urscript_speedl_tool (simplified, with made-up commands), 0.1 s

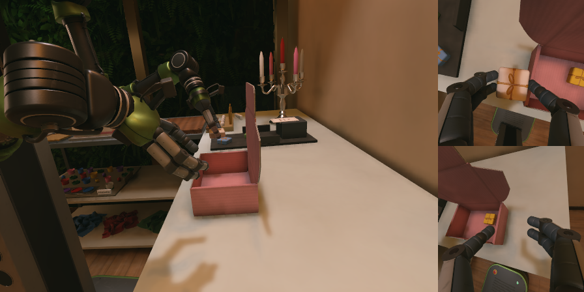R -58 146 400, 65 70 30, 19 23 -95, 54, tips 0 -36 145, 12 35 146, -12 35 147. L -25 192 766, 35 93 12, 11 9 -99, 48, tips 0 35 145, 12 -29 147, -12 -29 147. Base. Camera 331, -3 31 95, 100 8 0

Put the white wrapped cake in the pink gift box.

right: speedl(in_tool([0.000, 0.000, 0.000, 0.00, 0.00, 0.00]), a=5)
right: rq_move(144)
right: set_thumb([0.000, 0.000, 0.000])
right: set_index([0.000, 0.000, 0.000])
right: set_middle([0.000, 0.000, 0.000])
left: speedl(in_tool([0.046, 0.241, 0.047, -0.02, 0.07, 0.19]), a=5)
left: rq_move(189)
left: set_thumb([0.000, 0.000, 0.000])
left: set_index([0.000, 0.000, 0.000])
left: set_middle([0.000, 0.000, 0.000])
set_base([0.000, 0.000, 0.00])
